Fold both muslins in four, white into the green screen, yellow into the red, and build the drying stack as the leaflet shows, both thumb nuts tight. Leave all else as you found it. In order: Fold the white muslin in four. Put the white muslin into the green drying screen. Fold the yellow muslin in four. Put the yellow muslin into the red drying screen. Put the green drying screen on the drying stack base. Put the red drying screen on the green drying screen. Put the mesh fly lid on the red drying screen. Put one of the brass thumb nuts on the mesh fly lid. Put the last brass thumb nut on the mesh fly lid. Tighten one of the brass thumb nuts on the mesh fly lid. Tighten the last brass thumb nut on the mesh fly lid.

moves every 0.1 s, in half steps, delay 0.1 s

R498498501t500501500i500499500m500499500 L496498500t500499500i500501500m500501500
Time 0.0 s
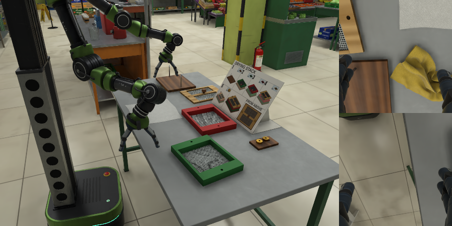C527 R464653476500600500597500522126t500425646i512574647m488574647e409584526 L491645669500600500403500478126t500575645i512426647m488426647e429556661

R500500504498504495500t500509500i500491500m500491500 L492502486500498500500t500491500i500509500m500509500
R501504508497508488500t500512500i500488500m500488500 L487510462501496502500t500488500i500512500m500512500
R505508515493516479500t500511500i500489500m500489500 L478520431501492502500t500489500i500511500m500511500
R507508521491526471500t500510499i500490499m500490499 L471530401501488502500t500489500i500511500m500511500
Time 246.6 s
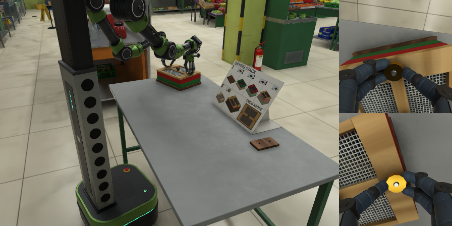C527 R531655706500600500544500410019t500482644i512519646m488516645e489592618 L496655752499600500593500538018t500517643i512482645m488482645e419611684

R461498462498522501500 L505496491500522500500
R462498464498522501500 L505496491502522499500
R462498464499522503500 L505496491502522499500
R460498465501522502500 L505496491502522499500
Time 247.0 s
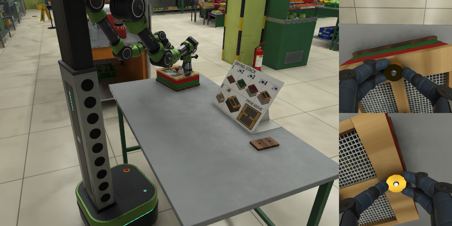C527 R526655701501600500533500406018t500482644i512519646m488515645e484600612 L496655751499600500596501527018t500517643i512482645m488482645e419610684

R461498467501522502500 L506496489500522500500
R461496467501520502500 L506496489499520498500
R468496473498518501500i500478491m500487495 L505496491499518498500
R472498477498516501500 L503496492501516497500
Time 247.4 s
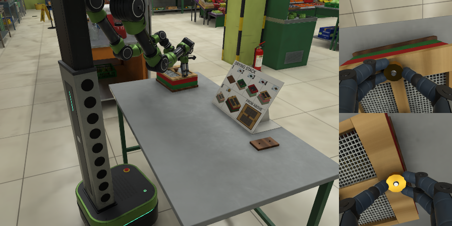C527 R521655696500600501521501402018t500482644i512519646m488515645e478607605 L497655749499600500599501514018t500517643i512482645m488482645e420610685

R480498485498524501500 L502496495502524499500
R489498490501534502500 L503496497502534499500
R493498494501542502500 L501496497500542500500
R496498495500546500500 L501496497499546498500
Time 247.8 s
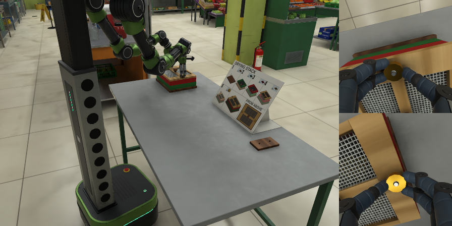C527 R519655694500600500510500401018t500482644i512519646m488515645e476609603 L498655748499600500600501504018t500517643i512482645m488482645e420609686

R496498495500548500500 L499496498499550498500
R496498495500546500500 L499496498499548498500
R496498495500536500500 L499496498501536497500
L499496498502522499500
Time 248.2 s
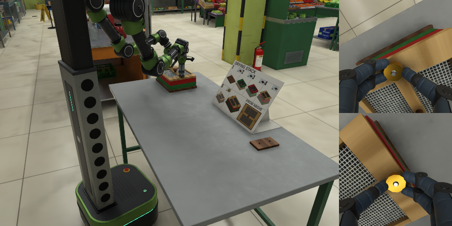C527 R519655695500600500483500401018t500481644i512518646m488515645e473610602 L498655748500600500597500477018t500517643i512482645m488482645e422607689

hold
hold
L502496499
Lt500480492i500518493m500517494
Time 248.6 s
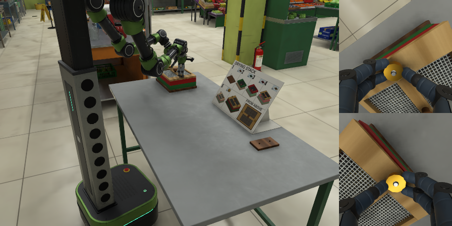C527 R519655695501600500477500403018t500481644i512518646m488515645e473610602 L498655748500600500596501471018t500517643i512482645m488482645e422607690

hold
L500496500499504498500
L500498500499512498500
L500498500500520500500
L499498498502528499500
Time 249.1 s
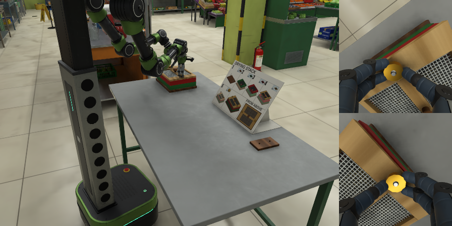C527 R519655695501600500477500403018t500481644i512518646m488514645e473610602 L498655748500600500595500468018t500517644i512482645m488481645e423606690

Rt500523490m500488496 L499498498502532499500
L499498498502534499500
L499498498500532500500
L500498500500528500500
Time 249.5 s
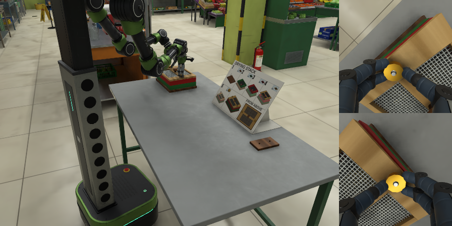C527 R519655695501600500477500403018t500481644i512518646m488514645e473610602 L498655748500600500589501454018t500517644i512482645m488482645e424604692

L500498500500522500500
L500498500500518500500
L500498500500514500500
R499498498500500500500t500522491m500489496 L499498498500500500500
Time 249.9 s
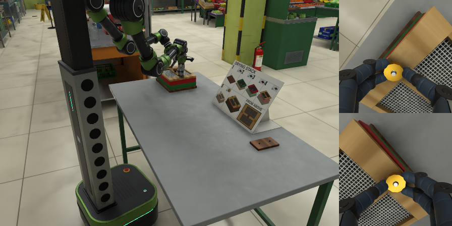C527 R519655694501600500477500403018t500481644i512518646m488514645e473610602 L498655748499600500584501445018t500517644i512482645m488482645e425603693

hold
hold
hold
hold
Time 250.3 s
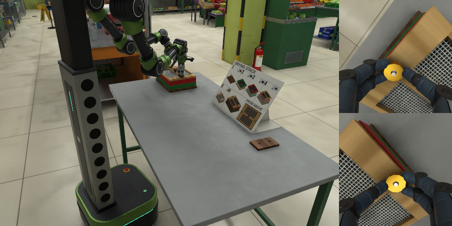C527 R519655695501600500477500403018t500481644i512518646m488515645e473610602 L498655748499600500584500446018t500517644i512482645m488482646e425603693

Rt500519492i500481492m500491496
Rt500508497i500492497m500496498
Rt500499500i500501500m500501500
R498498496t500498500i500502500m500502500
Rt500497500i500503500m500503500
Rt500497500i500503500m500504500
Rt500493501i500506500m500508501
Rm500508501
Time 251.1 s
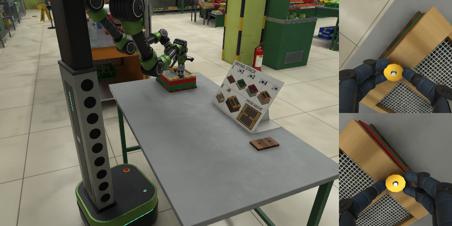C527 R519655694501600500477500403027t500477644i512522646m488519645e473610602 L498655748499600500584501446018t500517644i512482645m488482646e425603693

Rt500496501
hold
Rm500502500
R502496499500496500500
R504494498500490500500
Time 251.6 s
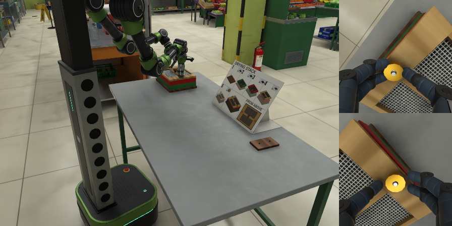C527 R519655694501600500477500403037t500472646i512527646m488526646e473610602 L498655748499600500584501446018t500517644i512482645m488482646e425603693

R504494498500458500500
R501496497500420500500
R499498498500388500500
R497498499500370500500
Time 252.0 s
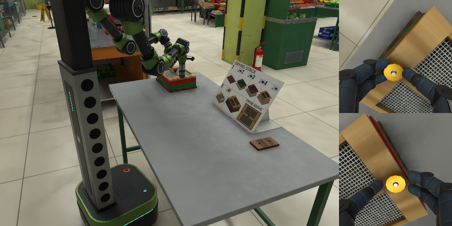C527 R519654694501600499502499400038t500472646i512527646m488527646e474609603 L498655748499600500584501446018t500517644i512482645m488482646e425603693

R497498499501362502500
R497496499501360502500
R499496498501358502500
R497496499501358502500
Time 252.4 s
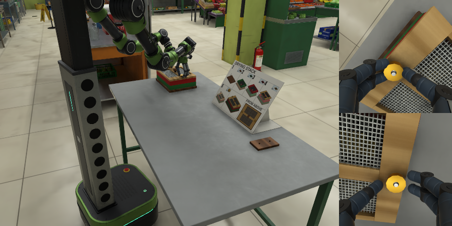C527 R519654694502600499575498434038t500472646i512527646m488527646e483601611 L498655748499600500584501446018t500517644i512482645m488482646e425603693

R497496499501358502500
R497494497499362503500t500503500i500498500m500498500
R497496497499394503500t500505500i500495500m500496500
R497498497t500505500
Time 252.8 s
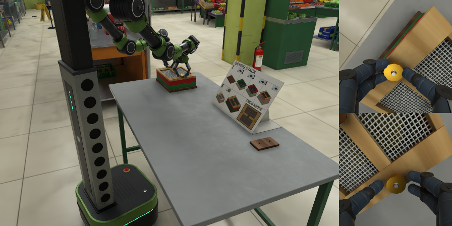C527 R519654694502600500600498494036t500473646i512526646m488526646e488593619 L498655748499600500584501446018t500517644i512482645m488482646e425603693

R497500497499474503500t500505500i500495500m500496500
R498500496501494502500t500505500i500495500m500496500
Rm500496500
R498498496500506500500t500501500i500499500m500499500
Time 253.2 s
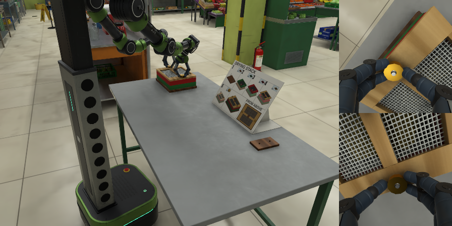C527 R519655694501600500599499512025t500480646i512520647m488522646e490587623 L498655748499600500584501446018t500517644i512482645m488482646e425603693

R498498496500526500500t500504498i500497499m500497499 Lm500518493
R499498498500550500500t500508497i500494498m500494498
R499498498500570500500t500509497i500493498m500493498
R499498498500582500500t500509497i500493498m500492498
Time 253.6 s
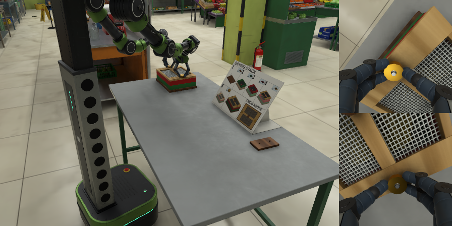C527 R519655694501600500600499497021t500482645i512519646m488521646e489589622 L498655748499600500584501446018t500517644i512482645m488482645e425603693

R498498496502586499500
R498498496503588501500t500510497i500492498m500492498
R498498496503588501500
R499498498503590501500t500509497i500493498m500493498
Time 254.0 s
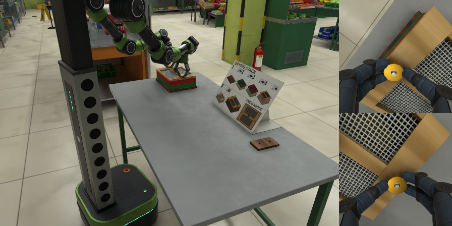C527 R519655694501600500588499452020t500482645i512518646m488519646e486597615 L498655748499600500584500446018t500517644i512482645m488482645e425603693

R498498496503590501500t500508497m500494498
R498498496502590499500t500507498i500494498m500495499
R498498496502588499500i500495498
R498498496502588499500t500506498m500496499
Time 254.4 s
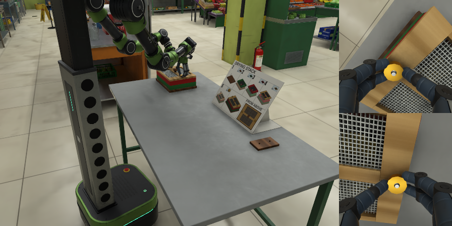C527 R519655695501600500555499417020t500482645i512518646m488519646e481604608 L498655748499600500584501446018t500517644i512482645m488482645e425603693

R498498496502588499500i500496499
R498498496502588499500t500506498m500497499
R498498496502588499500
R498498496502586499500t500506498
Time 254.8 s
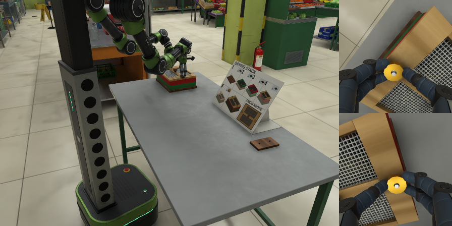C527 R519655695501600500505500400021t500481645i512518646m488519646e475609603 L498655748499600500584501446018t500517644i512482645m488482645e425603693

R498498496502568499500i500497499
hold
Rm500498499
hold
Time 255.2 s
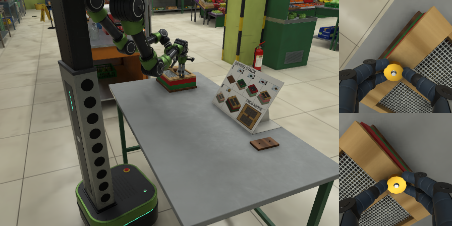C527 R519655695501600501476501403021t500481645i512518646m488519646e473610602 L498655748499600500584501446018t500517644i512482645m488482645e425603693

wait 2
Rm500497499
Rt500503500i500499500m500499500
Rt500499500i500501500m500501500
Rt500498500i500502500m500502500
Rt500497500i500503500m500503500
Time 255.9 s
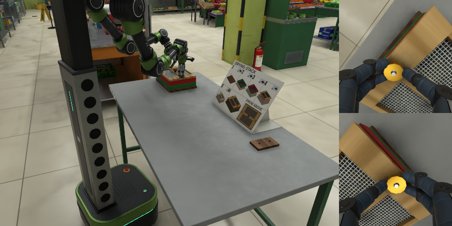C527 R519654694501600501475501403023t500480646i512519647m488520646e473610602 L498655748499600500584501446018t500517644i512482645m488482645e425603693

Rt500496500i500504500m500505500
Rt500494500i500507500m500505500
hold
hold
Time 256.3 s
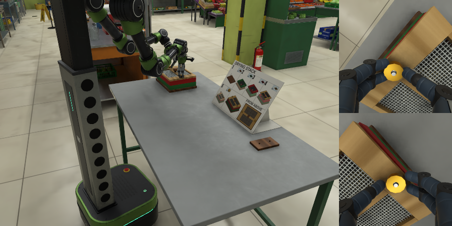C527 R519654694501600500476501403033t500474646i512524647m488525646e473610602 L498655748499600500584501446018t500517644i512482645m488482645e425603693

hold
Rm500501501
R499498498500498500500
R499496498500492500500m500501500
R499494498498460501500
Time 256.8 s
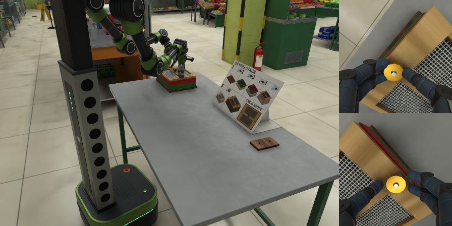C527 R519654694501600500477501403038t500472646i512527647m488527647e473610602 L498655748499600500584501446018t500517644i512482645m488482645e425603693

R499496498498420501500
R499496498498386501500
R499496498500368500500
R499496498503360501500
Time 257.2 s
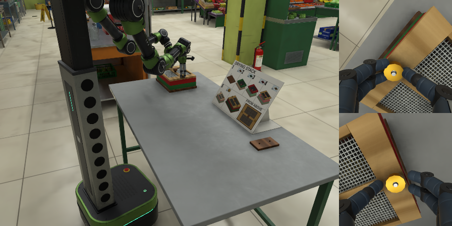C527 R519654694501600498517498402038t500472646i512527647m488527646e476608604 L498655748499600500584501446018t500517644i512482645m488482645e425603693

R497496499503358501500
R497496499501358502500
R497496499501358502500
R497496499499358503500
